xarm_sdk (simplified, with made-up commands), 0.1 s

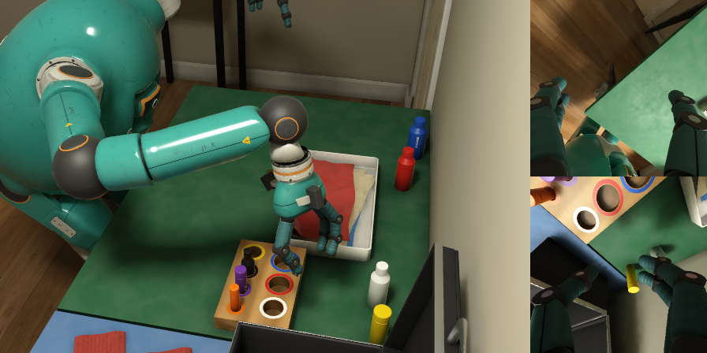R 604 -462 139, 24 -15 -96, 58 82 1, 51, tips 0 -34 145, 12 33 146, -12 33 146. L 381 306 203, 8 0 -100, 71 -71 6, 126, tips 0 75 145, 12 -74 146, -12 -74 146. Base. Camera 677 -1164 847, -16 77 -62, 98 21 0
right.set_servo_cartesian([603.7, -462.4, 138.7, 179.2, 16.6, 144.5])
right.set_gripper_position(341)
right.move_thumb(0.0, -34.5, 145.3)
right.move_index(11.5, 33.2, 146.1)
right.move_middle(-11.5, 33.3, 146.0)
left.set_servo_cartesian([381.5, 306.5, 203.1, 176.5, -3.4, 45.1])
left.set_gripper_position(850)
left.move_thumb(0.0, 74.8, 145.2)
left.move_index(11.5, -73.7, 146.5)
left.move_middle(-11.5, -73.7, 146.4)
base.move(0.0, 0.0, 0.0)

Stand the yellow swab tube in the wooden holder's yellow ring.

right.set_servo_cartesian([641.0, -476.0, 137.5, 179.2, 18.0, 147.0])
right.set_gripper_position(342)
right.move_thumb(0.0, -34.6, 145.2)
right.move_index(11.5, 33.3, 146.1)
right.move_middle(-11.5, 33.4, 145.9)
left.move_thumb(0.0, 75.4, 146.0)
left.move_index(11.5, -74.0, 146.4)
left.move_middle(-11.5, -74.1, 146.4)
